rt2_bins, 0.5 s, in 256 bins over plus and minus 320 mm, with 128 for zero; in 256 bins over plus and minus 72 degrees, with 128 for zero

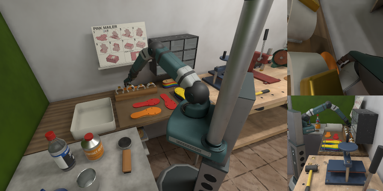R 708 -269 948, -2 -22 -97, 99 -11 0, 59, tips 15 -4 125, 15 96 126, 6 44 64. Base. Camera -36 608 1581, 47 -70 -54, -85 -52 -6

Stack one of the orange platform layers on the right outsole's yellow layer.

0 112 129 163 126 126 127 141 128 128 128 128 128 128 128 128 128 128 128 128
